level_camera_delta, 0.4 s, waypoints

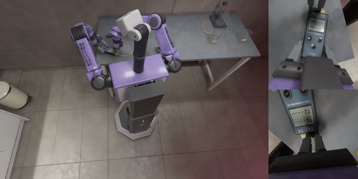R -123 974 825, 0 100 0, 30 0 96, 15. L -252 972 853, 55 82 -17, -30 0 -95, 64. Base. Camera 998, 2 91 42, 100 -2 0

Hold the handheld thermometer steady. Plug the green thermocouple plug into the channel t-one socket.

R502500501500500500515 L500502500500499500490 B500500500
